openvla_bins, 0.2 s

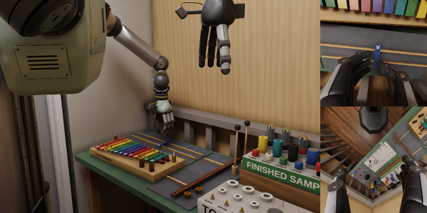R 133 -100 674, 2 97 23, -4 -23 97, 126, tips 0 -75 145, 23 74 147, 0 74 147, -23 74 147. L 13 107 1398, 4 97 23, -71 -14 69, 12, tips 0 16 145, 23 -14 146, 0 -14 147, -23 -14 147. Base. Camera 531, -3 -97 -24

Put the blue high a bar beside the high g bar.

128 128 128 128 128 128 255 128 128 128 128 128 128 128 128 128 128 128 128 129 146 144 128 128 128 25 128 128 128 128 128 128 128 128 128 128 128 128 128 128 128
